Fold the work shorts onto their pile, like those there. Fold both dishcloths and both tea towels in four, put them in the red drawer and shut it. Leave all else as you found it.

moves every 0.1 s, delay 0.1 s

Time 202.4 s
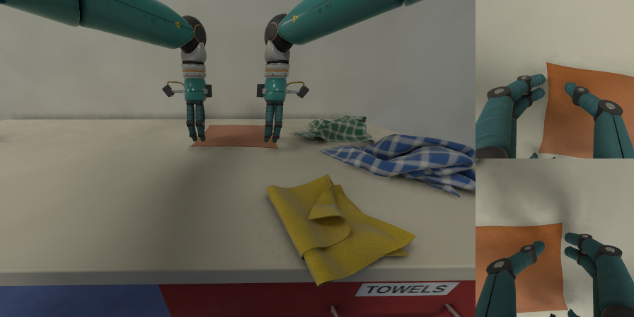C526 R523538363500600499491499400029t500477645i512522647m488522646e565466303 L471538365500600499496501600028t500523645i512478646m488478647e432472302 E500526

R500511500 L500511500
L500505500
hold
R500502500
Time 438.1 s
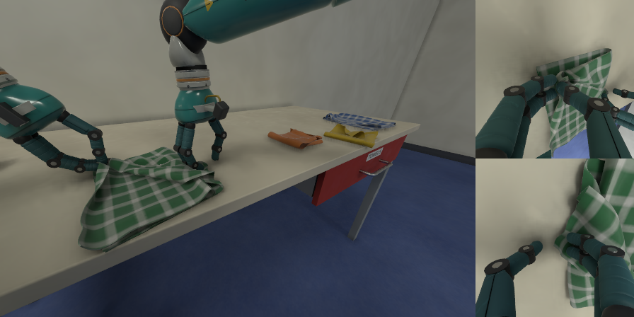C526 R481540333505600506433508426034t500474646i512525647m488525646e546465303 L427536322541588525575452546000t500511646i512495647m488497647e364456250 E500526

R500484500500498500500
R500486499499494500500i500501500m500501500
R500490499498490500500
R500494500498487501500
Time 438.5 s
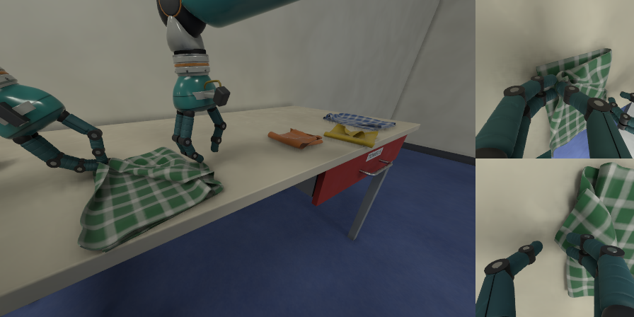C526 R481534333505600506436508423034t500474646i512525647m488524646e547462303 L427536322541588525575452546000t500511646i512495647m488497647e364456250 E500526

R499496500498485501500
R498497498498484501500
R498497497498485501500
R498498497498485500500
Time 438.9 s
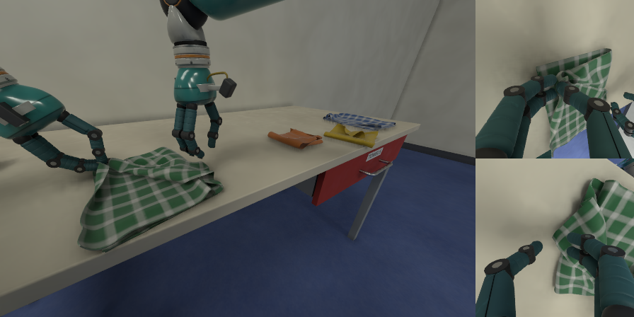C526 R481532332502600503457504410035t500474646i512525647m488525646e548462303 L427536322541588525575452546000t500511646i512495647m488497647e364456250 E500526

R497498497498485500500
R496498497498485501500
R496499497498485501500
R496499496498485501500
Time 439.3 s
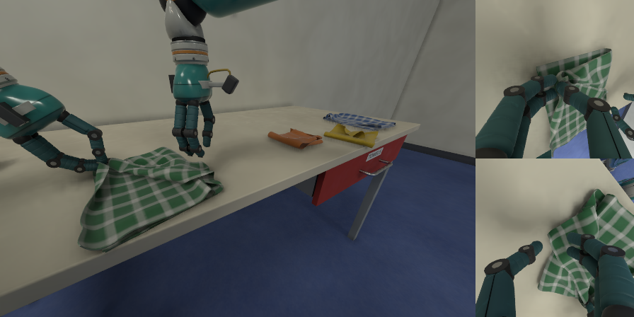C526 R480531331501600500476501403035t500474646i512525647m488525646e547462303 L427536322541588525575452546000t500511646i512495647m488497647e364456250 E500526

R496499495498485501500
R496500495498486501500
R497500496498489500500
R498500497499493500500
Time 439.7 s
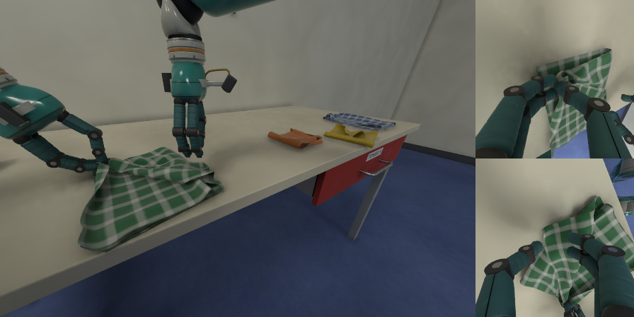C526 R478531329500600497499497400035t500474646i512525647m488525646e546463303 L427536322541588525575452546000t500511646i512495647m488497647e364456250 E500526

R498500499500496500500
hold
hold
hold
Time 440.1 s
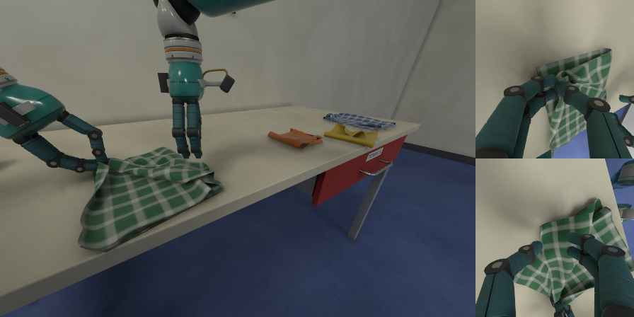C526 R477531328501600496506496400035t500474646i512525647m488525646e545463303 L427536322541588525575452546000t500511646i512495647m488497647e364456250 E500526

R502499499499504501500
R503498498497508502500
R505498496496511503500
R506498495495514503500
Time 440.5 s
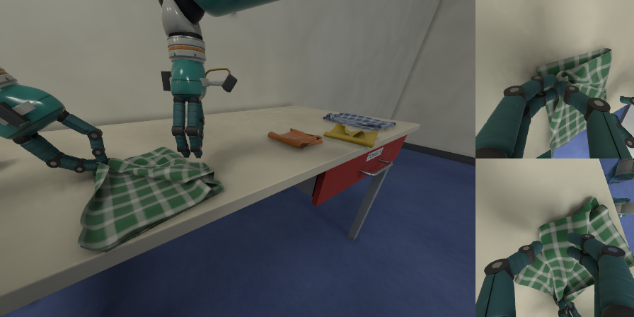C526 R478530327498600494498494400035t500474646i512525647m488525646e547463303 L427536322541588525575452546000t500511646i512495647m488497647e364456250 E500526

R507498495495516503500
R506498495494516504500
R505498496494515504500
R506498496495515503500
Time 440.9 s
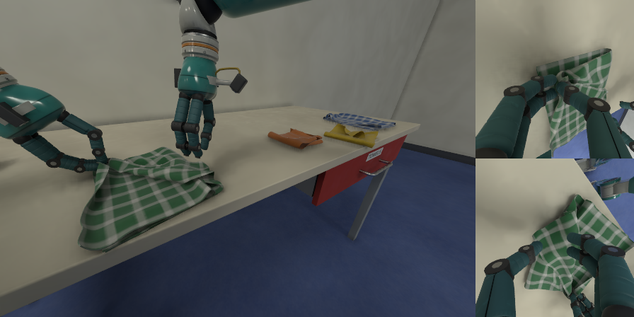C526 R481529325489599486473484405035t500474646i512525647m488525646e555465303 L427536322541588525575452546000t500511646i512495647m488497647e364456250 E500526

R505499496495515503500
R505499497494516504500
R505499497494516504500
R505499497495515504500
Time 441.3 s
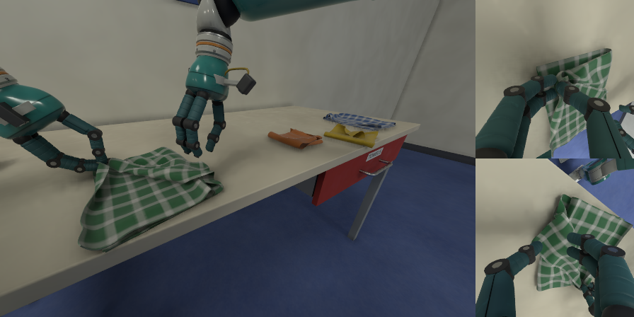C526 R483529323482597483454476414035t500474646i512525647m488525646e560466303 L427536322541588525575452546000t500511646i512495647m488497647e364456250 E500526

R504500497495515504500
R504499497494515503500
R503499497494516503500
R503500498495516504500
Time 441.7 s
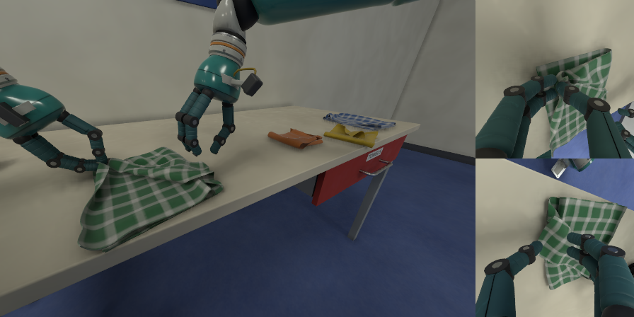C526 R484528322472594480437467430035t500474646i512525647m488525646e567467303 L427536322541588525575452546000t500511646i512495647m488497647e364456250 E500526

R503500498495515504500
R503500499494515503500
R502500499494515503500
R502500499495516504500
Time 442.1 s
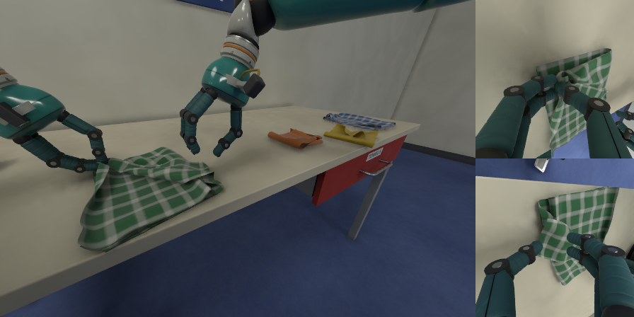C526 R485529321463591481424458450035t500474646i512525647m488525646e574469302 L427536322541588525575452546000t500511646i512495647m488497647e364456250 E500526

R502500499495516504500
R501502499495514504500e512500497
R500511500497508502500
R500520500499503500500
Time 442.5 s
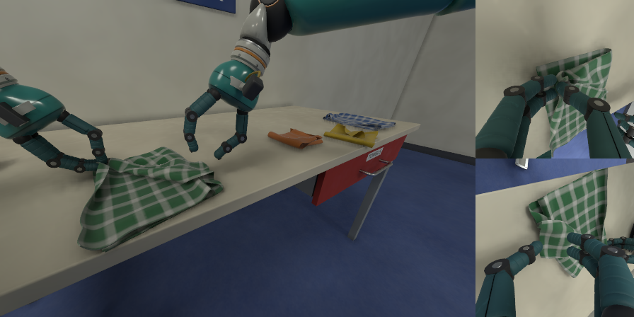C526 R485529321454587484418451470035t500474646i512526647m488525646e580470300 L427536322541588525575452546000t500511646i512495647m488497647e364456250 E500526

R500520500
R500515500
R500508500
R500503500
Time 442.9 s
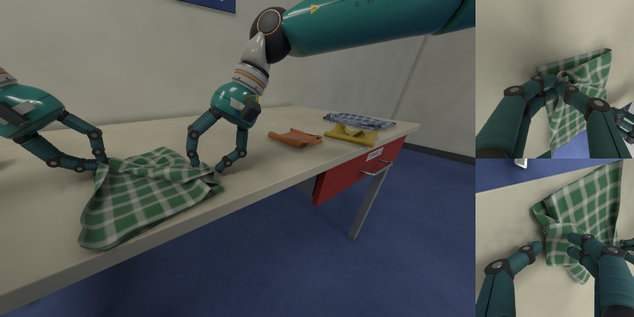C526 R485537321454587484418451472035t500474646i512526647m488525646e580474300 L427536322541588525575452546000t500511646i512495647m488497647e364456250 E500526

hold
hold
R500502500500500499500
R500503500501500497500
R500502500
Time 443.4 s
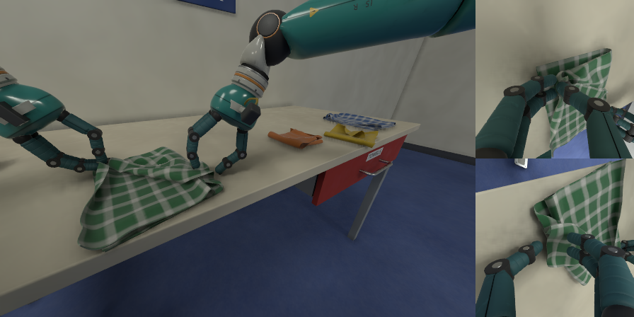C526 R485538321454587484417452472035t500474646i512526647m488525646e579474300 L427536322541588525575452546000t500511646i512495647m488497647e364456250 E500526

hold
hold
R498501499500500499500t500505500i500496500m500496500
R496502498501500498500i500495500m500495500
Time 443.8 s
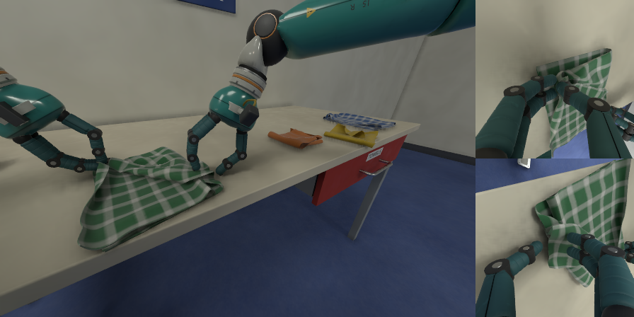C526 R485538320457589485416454471033t500475646i512525647m488524646e578473300 L427536322541588525575452546000t500511646i512495647m488497647e364456250 E500526

R496502499501500498500t500506500i500495500
R497502499501500498500t500506500i500495500m500495500
R497502499501500498500t500506500i500495500m500495500
R497502499501500497500t500506500i500495500m500495500
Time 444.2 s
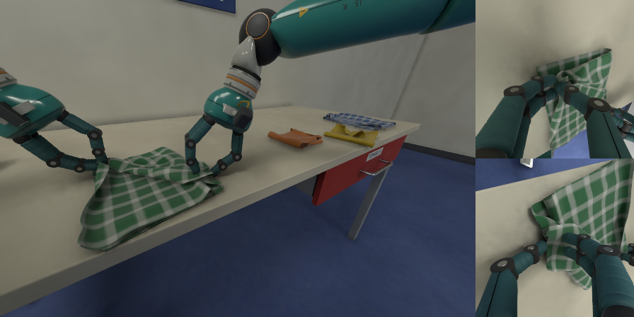C526 R484539320459590486415457471021t500481646i512519647m488519647e576473301 L427536322541588525575452546000t500511646i512495647m488497647e364456250 E500526

R497501499501500496500t500506500i500495500m500495500
R497499499501500495500t500506500i500495500m500495500
R497499499502500494500t500506500i500495500m500495500
R497499498503500493500t500506500i500495500m500495500
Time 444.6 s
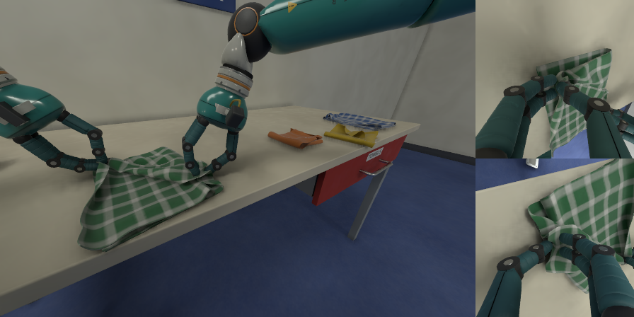C526 R483539320466593488412464470006t500490646i512513647m488513647e571470302 L427536322541588525575452546000t500511646i512495647m488497647e364456250 E500526

R496498499503500491500t500506500i500495500m500495500
R497499499503500491500t500506500i500495500m500495500
R498500499502500495500t500506500i500494500m500495500
Ri500494499m500494499
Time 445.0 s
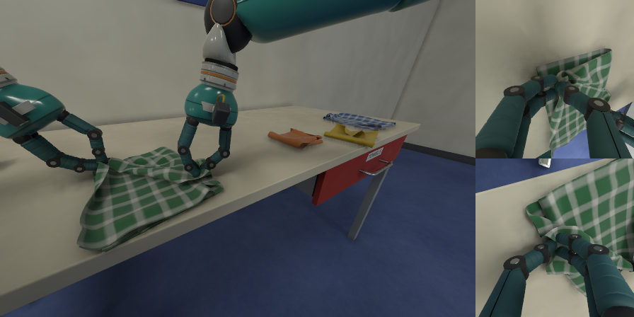C526 R482539319477597492408476468000t500495647i512509647m488508647e565466303 L427536322541588525575452546000t500511646i512495647m488497647e364456250 E500526

Ri500493499m500493499
R500500500t500503498i500492499m500493499
Rt500505498i500496499m500497499
Rt500509496i500494497m500494497
Rt500513494i500491495m500492496
Rt500515493i500489495m500490496
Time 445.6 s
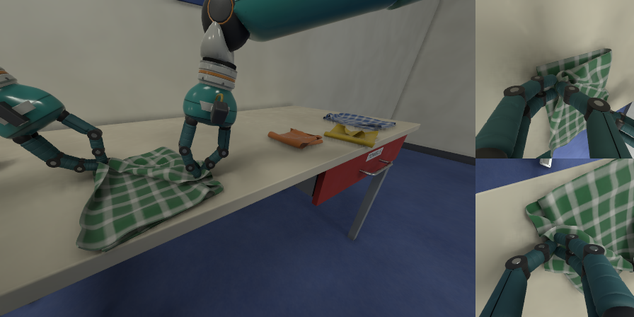C526 R482539319477597492408476468000t500494647i512507648m488506648e565466303 L427536322541588525575452546000t500511646i512495647m488497647e364456250 E500526

hold
hold
Rt500511494m500494497
R500501499
hold
